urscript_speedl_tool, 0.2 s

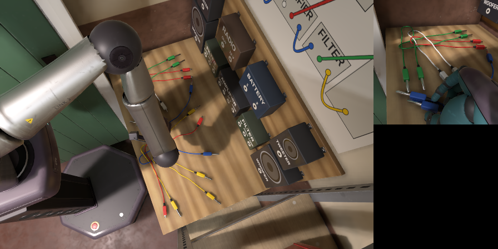R -115 870 266, -46 88 12, 25 0 97, 9, tips 15 29 124, 15 64 125, 7 43 74, -10 40 66, -22 39 60. Base. Camera 892, 4 95 30, 100 -4 0

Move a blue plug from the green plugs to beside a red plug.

speedl(in_tool([-0.003, -0.001, 0.004, 0.00, 0.00, 0.00]), a=5)
rq_move(230)
set_thumb([0.000, 0.000, 0.000])
set_index([0.000, 0.000, 0.000])
set_middle([0.000, 0.000, 0.000])
set_ring([0.000, 0.000, 0.000])
set_little([0.000, 0.000, 0.000])
set_base([0.000, 0.000, 0.00])
